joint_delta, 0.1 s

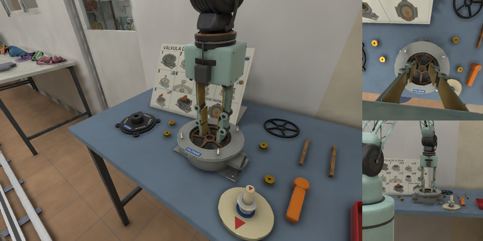R joints 25 39 117 0 24 -24, 651 -286 93, 1 -1 -100, 0 -100 1, 44. Torso joints 156. Base. Camera 276 -490 406, 64 55 -54, 62 -78 -6

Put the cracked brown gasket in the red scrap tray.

R500482493498529501496 T501 B500500500
